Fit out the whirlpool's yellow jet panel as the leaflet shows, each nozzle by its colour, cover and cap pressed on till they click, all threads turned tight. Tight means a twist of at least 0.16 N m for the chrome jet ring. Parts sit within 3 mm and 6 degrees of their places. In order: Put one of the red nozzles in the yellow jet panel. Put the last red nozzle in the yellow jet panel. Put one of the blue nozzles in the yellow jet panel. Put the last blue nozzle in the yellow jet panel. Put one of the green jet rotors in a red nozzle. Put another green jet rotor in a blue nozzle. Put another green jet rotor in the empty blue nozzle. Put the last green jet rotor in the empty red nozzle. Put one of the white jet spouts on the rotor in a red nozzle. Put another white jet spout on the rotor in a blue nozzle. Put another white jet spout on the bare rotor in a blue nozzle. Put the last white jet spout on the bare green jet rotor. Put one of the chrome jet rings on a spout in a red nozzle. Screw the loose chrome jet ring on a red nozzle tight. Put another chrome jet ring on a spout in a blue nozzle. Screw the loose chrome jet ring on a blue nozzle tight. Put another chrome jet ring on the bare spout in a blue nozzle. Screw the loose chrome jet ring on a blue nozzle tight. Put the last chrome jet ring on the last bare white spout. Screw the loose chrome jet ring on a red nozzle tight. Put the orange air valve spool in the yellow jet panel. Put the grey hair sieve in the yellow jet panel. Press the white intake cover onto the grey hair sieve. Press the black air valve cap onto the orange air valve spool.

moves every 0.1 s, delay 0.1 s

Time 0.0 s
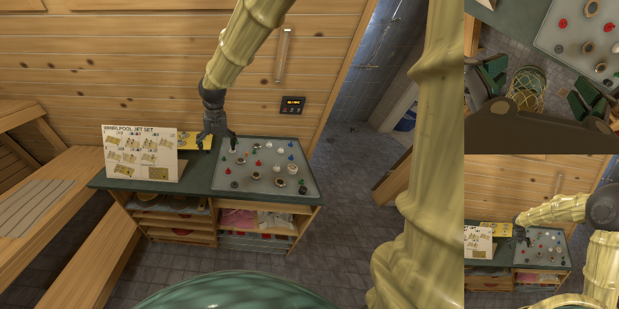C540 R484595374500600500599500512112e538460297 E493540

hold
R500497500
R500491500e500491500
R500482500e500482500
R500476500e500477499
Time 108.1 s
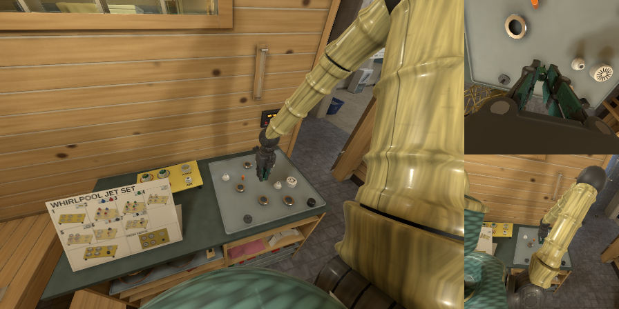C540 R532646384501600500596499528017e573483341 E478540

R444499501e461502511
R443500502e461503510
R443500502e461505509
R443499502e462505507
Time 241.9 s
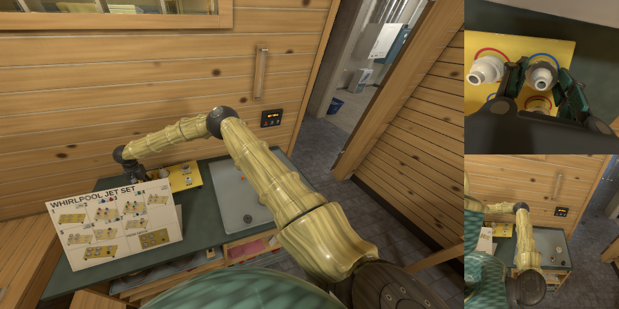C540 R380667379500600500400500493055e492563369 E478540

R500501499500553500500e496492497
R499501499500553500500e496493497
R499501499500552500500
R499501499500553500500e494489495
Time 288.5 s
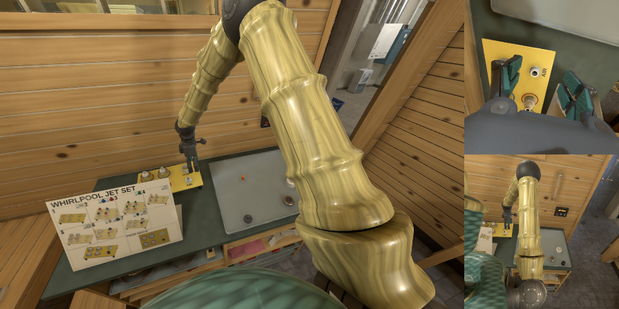C540 R453642398500600501530501404077e517491346 E478540

R553500488499482499500
R553500487500482499500e543489501
R554500487500481499500e547491500
R554500488500481499500e548493499
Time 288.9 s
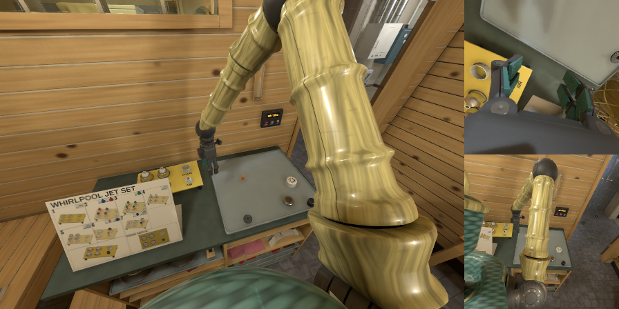C540 R477642392500600500555501416077e536487347 E478540

R554500488500481500500e547494497
R554500488500482499500e547494496
R552500488500482499500e548496494
R552500488499481499500
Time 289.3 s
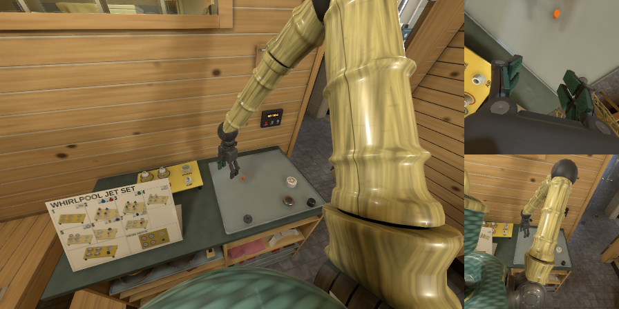C540 R500642387500600501576501435077e557484345 E478540

R553500488499481499500
R554500488500482499500
R553500488500482499500e552501486
R552500488500482499500e556504485
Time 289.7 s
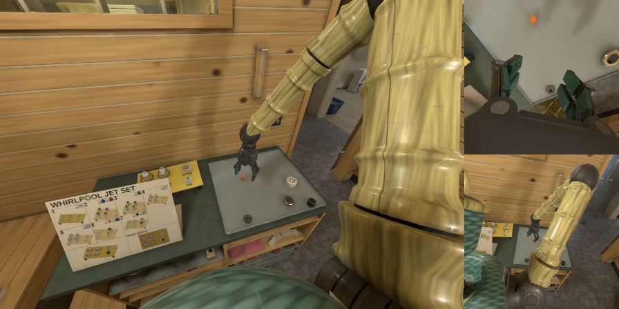C540 R523642382500600500591500459077e580484340 E478540

R553500488500482499500
R554500488500481499500
R553501488500481499500e554509476
R552503489500482499500e552512475
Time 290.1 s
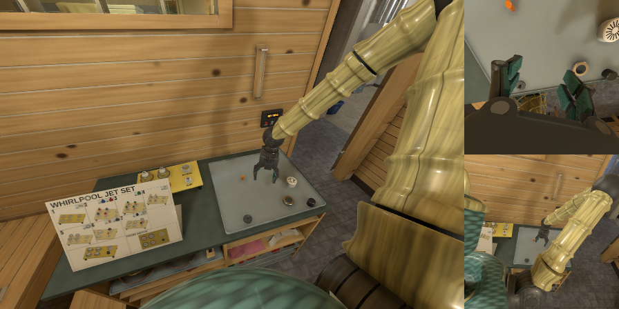C540 R546642377499600500599501486077e604487330 E478540

R551509490500482499500e545513478
R547516490500481499500e538515484
R540526492500481499500e528518495
R533534494500482499500e518521505
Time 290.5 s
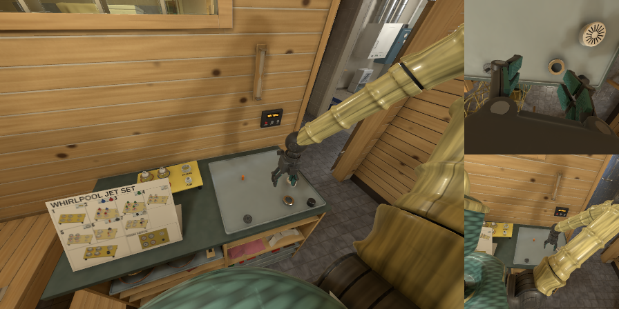C540 R567647372499600500599501515077e623495323 E478540

R524537496500484499500e509522514
R515535498501486499500e503520518
R508527498501490499500e500516516
R504517498500494499500e499510511
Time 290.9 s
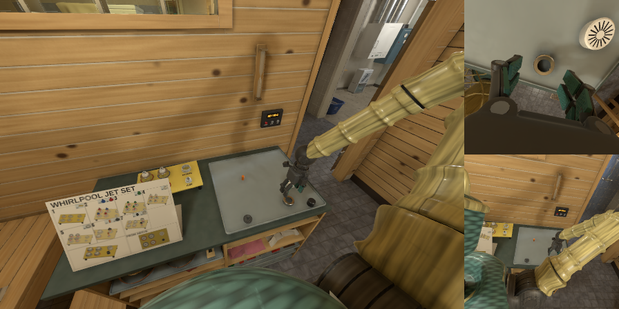C540 R576663370499600500593501537077e626504329 E478540

R500506500e498504506
R499501500e498501502
Re499499500
hold
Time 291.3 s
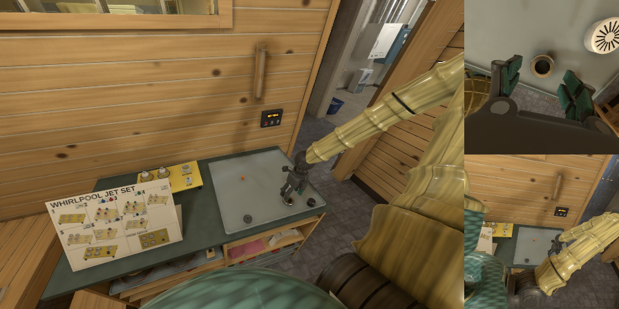C540 R577665370500600499592500540077e626505331 E478540

hold
hold
R500505500
R500511500
R501518500e497512513
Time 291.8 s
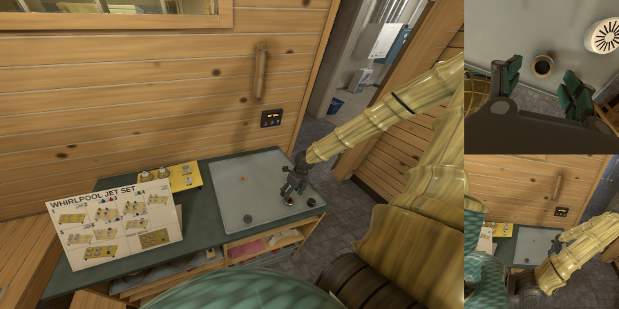C540 R577667370500600500592500540077e625506333 E478540

R501523500e498516516
R500524500501500500500e498517516
R500520499
R500513499
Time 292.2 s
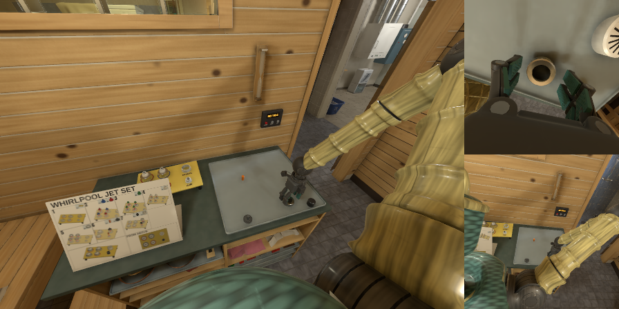C540 R577677370500600500592500540077e624513339 E478540

R499505500
R499501500
hold
hold
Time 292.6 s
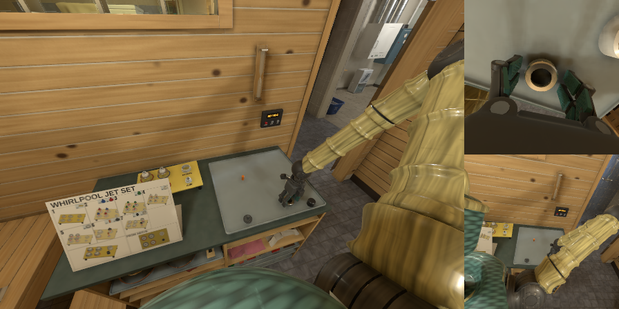C540 R577679370500600500592500540077e623514340 E478540

R500500500500500500474
hold
hold
hold
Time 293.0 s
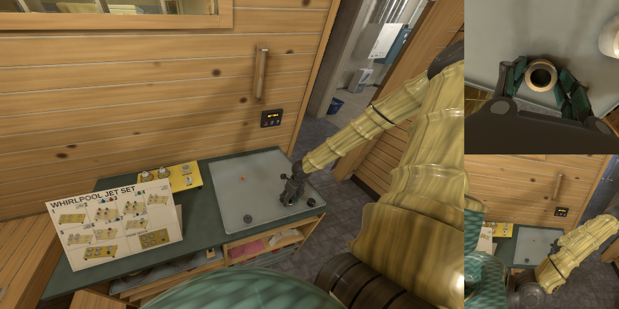C540 R577679370500600500592500540055e623514340 E478540

hold
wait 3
R499493499
R499485499500499500500
R498474500500496500500e503482483
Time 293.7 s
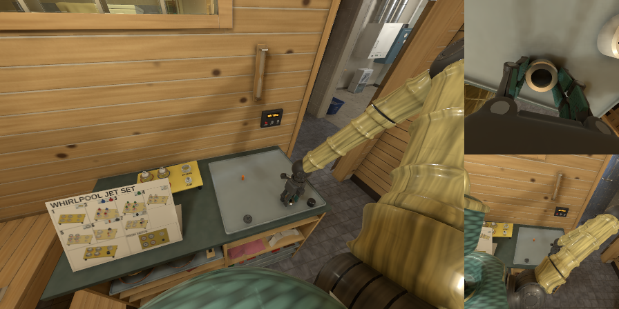C540 R577677370500600500591500541055e623512338 E478540

R496464499500492500500e506478476
R489458500500485500500e507477474
R482456502500477499500e506480476
R472462503499471499500e502488486
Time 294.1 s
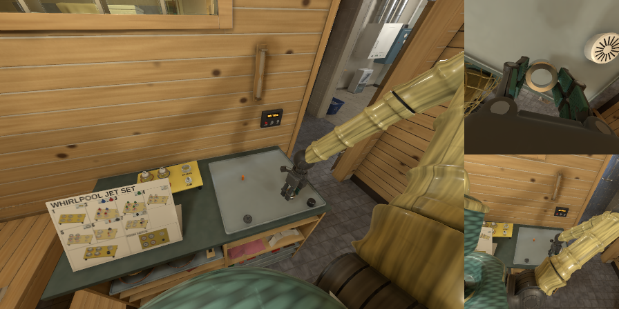C540 R573660371500600501580500559055e626502328 E478540

R462470504499468500500e497495498
R455481506500466500500e490502511
R450489506500466500500e484506521
R447495506500466500500e478508527
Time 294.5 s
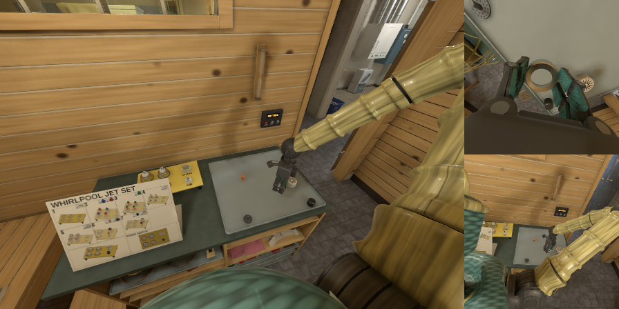C540 R555650373501600500543500590055e621501332 E478540

R446498507500466501500e473508530
R445499507500466501500e470508530
R444499507500466501500e468508530
R445500507501466501500e466508528
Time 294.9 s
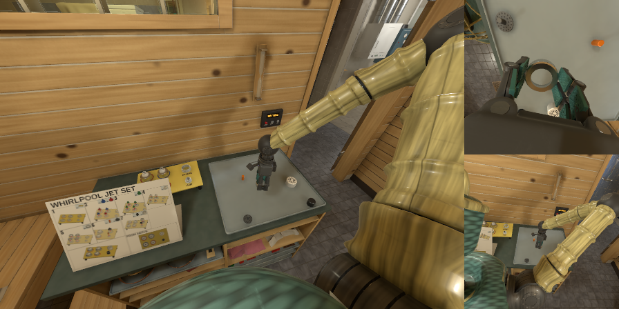C540 R531650376501600500493501600055e607504345 E478540

R445500507501465502500e465509526
R445500506500466501500e464510525
R445499507500466501500e463511524
R444500507500465501500e463512523
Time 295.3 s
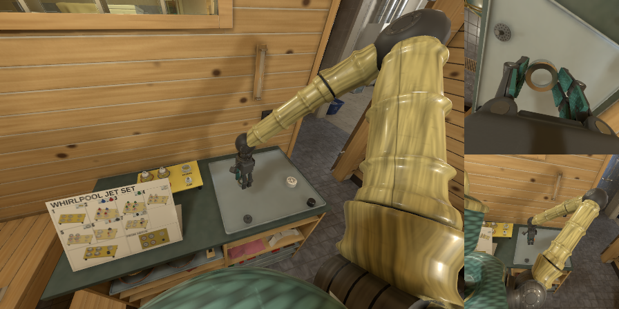C540 R510650378501600500450501587055e595507353 E478540

R445500507500466501500e464513521
R445500507500466501500e463515520
R445500507500466501500e463515518
R445500507500466501500e462515517
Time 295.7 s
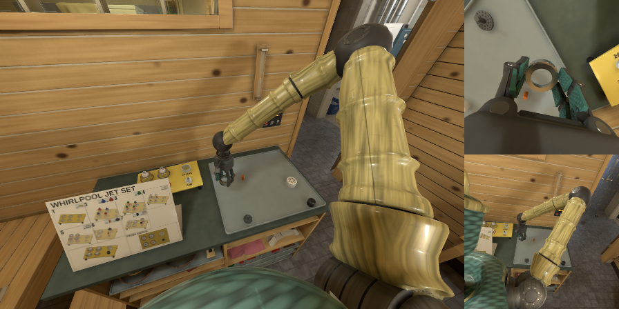C540 R484650381501600499411501546055e574513364 E478540

R445500507501466501500e462517516
R445500508501466501500
R445500508500466501500
R445500507500466501500
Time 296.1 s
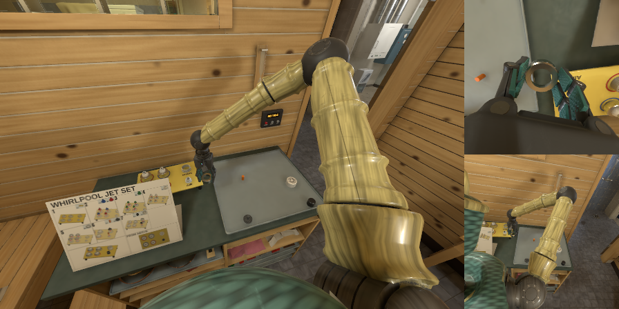C540 R461650385501600499400501496055e557520371 E478540

R445500506501466501500e462521510
R445500506501466501500e462523509
R445500506500466501500e461522507
R445500504500466501500e460522505
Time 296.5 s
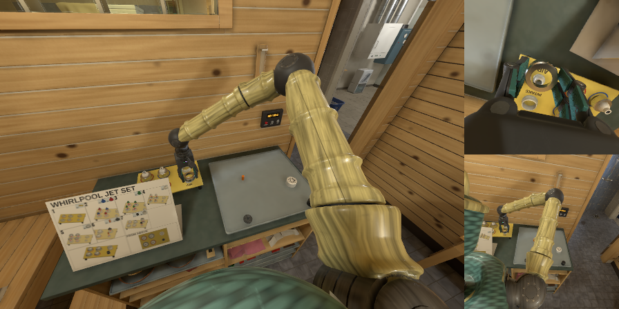C540 R437650387501600499415500448055e540529374 E478540

R446501503501466501500e459522503
R447502501501466500500e459524502
R450504500501467500500
R457507500501470501500
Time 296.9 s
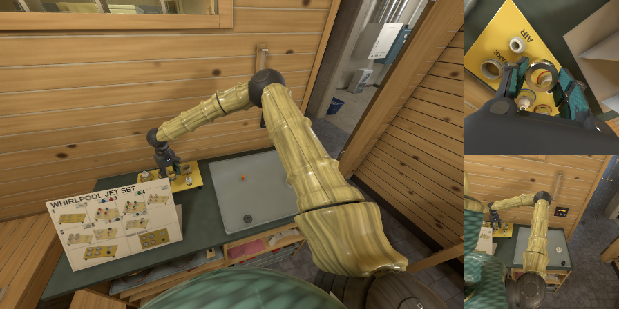C540 R414651387501600500451500413055e522540375 E478540

R465508500500474501500
R477507500500481501500
R486505500501489501500
R494503500501495501500
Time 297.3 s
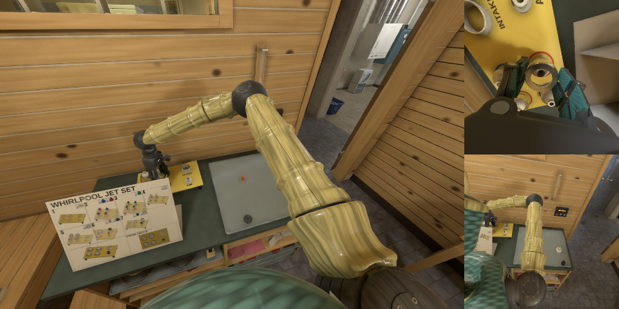C540 R403654387500600500478500402055e513546374 E478540

hold
hold
hold
hold
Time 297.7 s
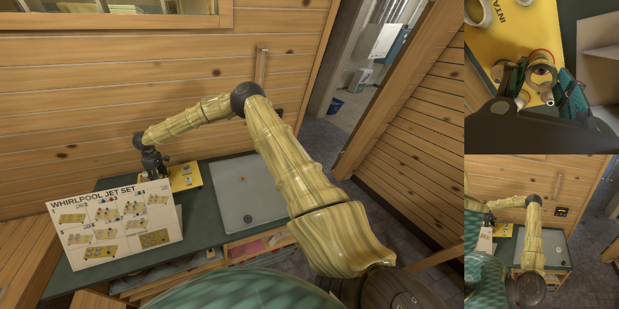C540 R403654387500600500480500402055e512546374 E478540

R500502500
R501506500
R501511500e500509502
R501514501
R501517501
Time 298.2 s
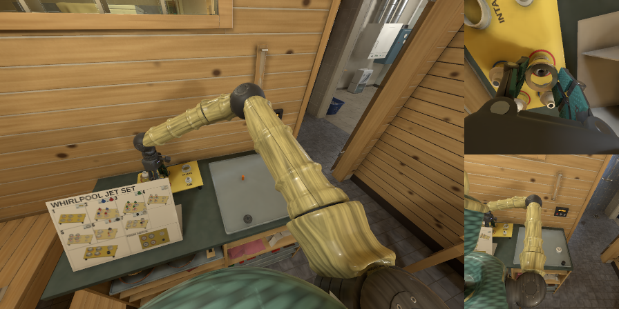C540 R403657387500600500480500402055e512547375 E478540

R501517500
R500514499
R500510500
R500507500
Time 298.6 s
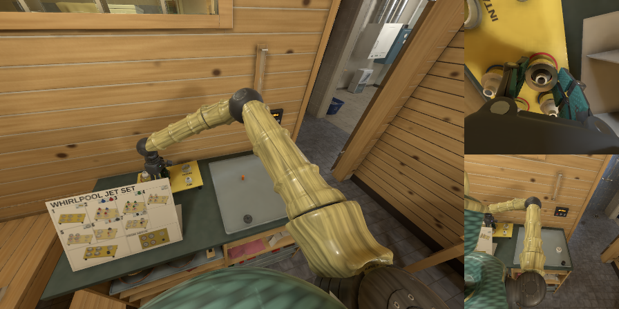C540 R403663387500600500480500402055e511551375 E478540

R500505500
R500504500
R500505500
hold
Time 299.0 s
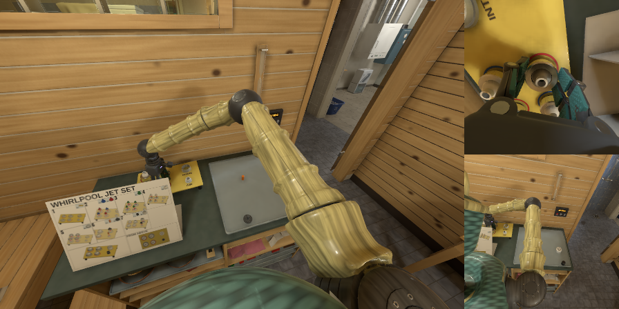C540 R403665388499600500480500402056e511552375 E478540

hold
R500503500500500499511
R499502499
hold
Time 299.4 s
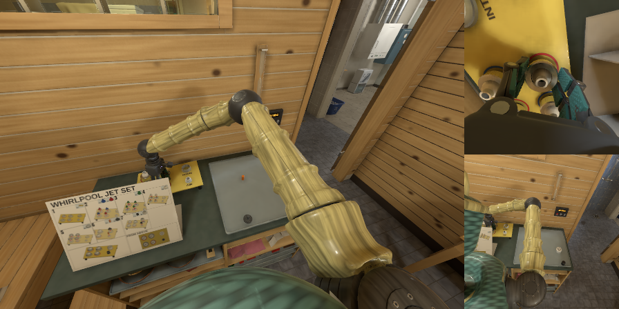C540 R403665388500600500479500402056e511552375 E478540

hold
hold
R501498500500500500483
hold
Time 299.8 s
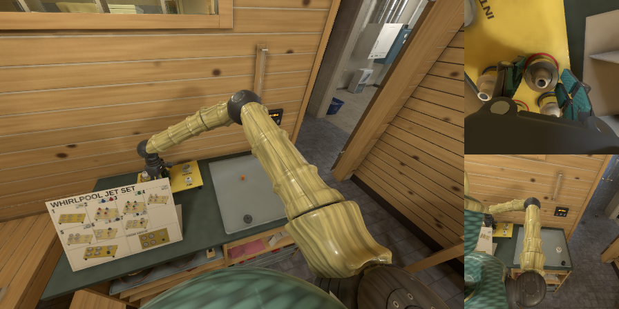C540 R403666387500600500479500402067e510552375 E478540

R500499500
R500500499500501500500
R500501499500508500500e500503501
R500503500500517500494
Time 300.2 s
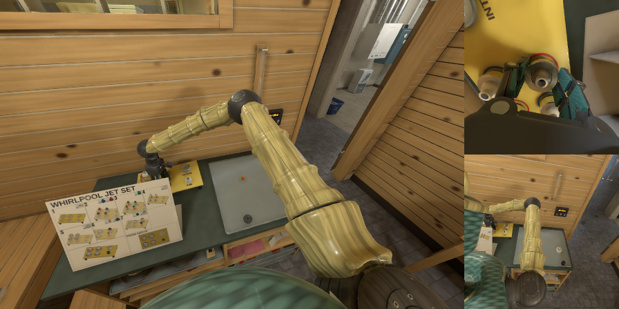C540 R403665387500600500478500403055e511552375 E478540

R500503500500524500500
R500503499500530500500
R500503499500537500500e495493497
R500503499500543500500
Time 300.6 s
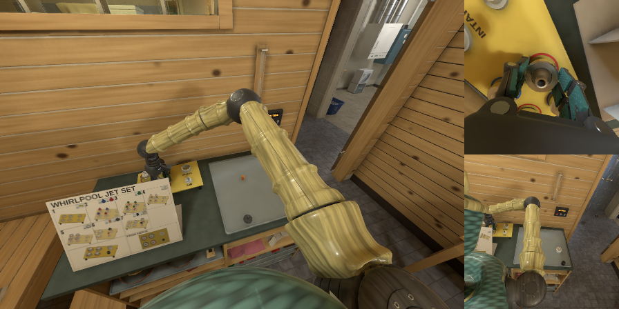C540 R403666388500600500448500415055e509550374 E478540

R500503500500549500500
R500503499500553501500e492488494
R500503499500554501500
R500503500499555501500
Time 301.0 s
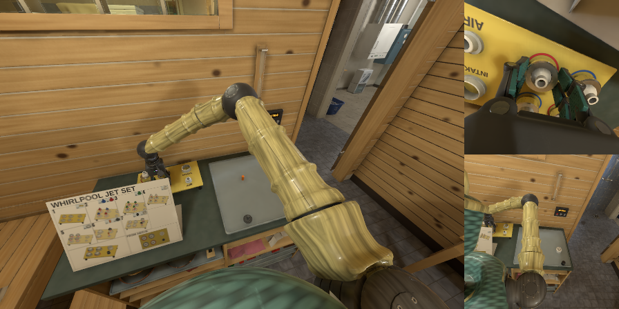C540 R403666388500600501403500477055e505544371 E478540

R500503500499555500500e488487492
R500503499500555500500
R500503499500555500500e486484489
R500503499500555500500
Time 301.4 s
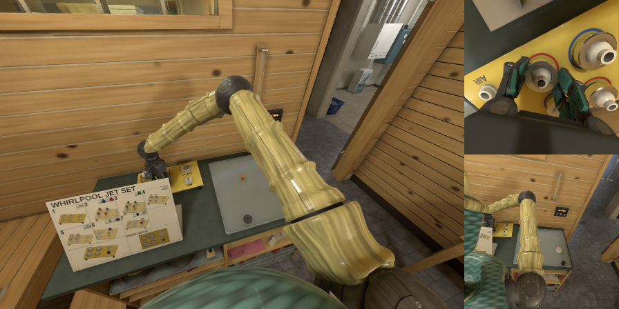C540 R403666388500600500411500546055e501539368 E478540

R500503499500555500500e483485487
R500503499501555500500
R500503499500554499500
R500503499500555499500e480486483
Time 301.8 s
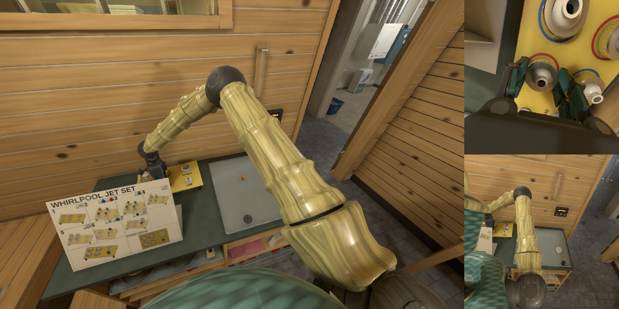C540 R403666388499600500482500598055e492530361 E478540

R500503499500555499500
R500502499500554499500
R500502499500555499500
R500502499500555499500e476488478
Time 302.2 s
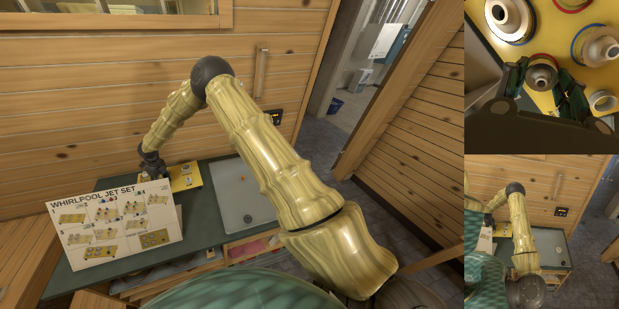C540 R403666388500600499559501581055e483524353 E478540

R500502499500555499500
R500502499500555499500
R500502499500554499500e477493477
R500502499500554499500
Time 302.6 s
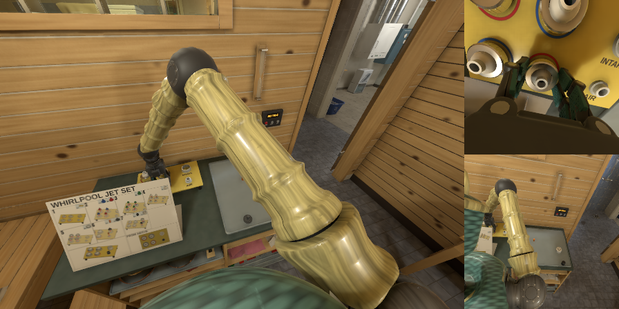C540 R403666388500600500599500513055e474520344 E478540

R500502499500551499500
R500502499500547499500e484498484
R500502499500546499500e493500493
R500502499499545499500e496501496
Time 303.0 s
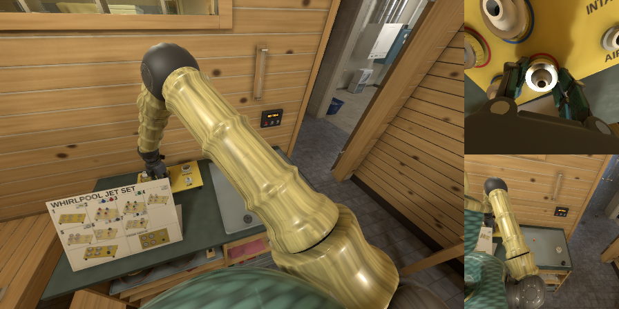C540 R403666388500600500582501443055e468519337 E478540

R500501499499545500500e498501498
R500501499499546499500e500501500
R500501499499545499500e499501500
R500501499499544500500e501501502
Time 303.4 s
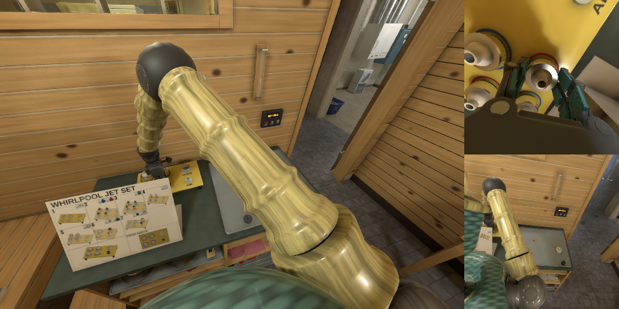C540 R403666388500600501529501404055e467518336 E478540

R500501499499543500500e502501503
R500501499499534500500e503502504
R500501499499523500500
R500501499499512500500e501501501
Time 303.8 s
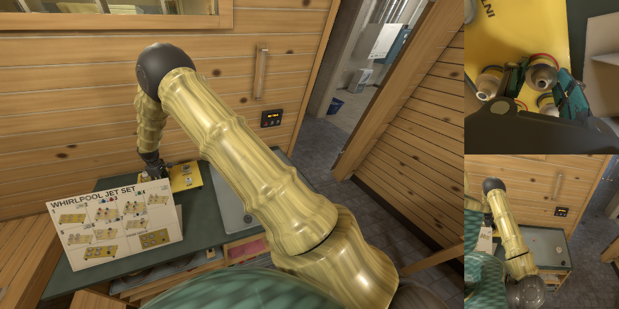C540 R403666388500600501474501403055e466519336 E478540

R500501499499504500500
hold
R500501499499500500500
R500501499499500500512
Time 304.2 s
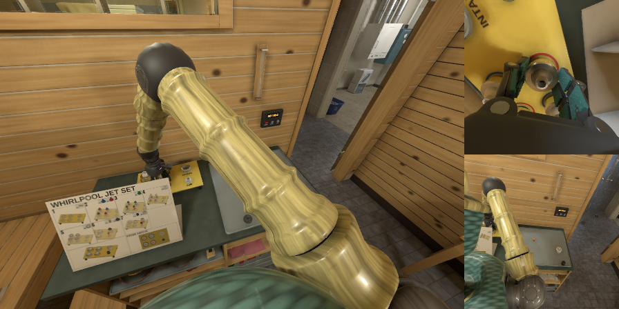C540 R403666388500600501467501406055e467519336 E478540

hold
hold
hold
hold
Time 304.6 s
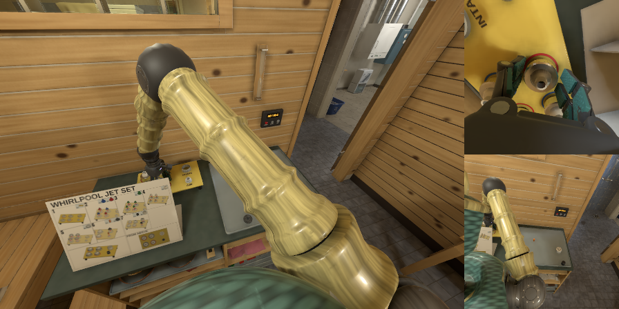C540 R403666387500600500467500406067e467519336 E478540

R500500500500493500500
R500500500500484500500
R500499500500473500500
R500499500500463500500e517503517
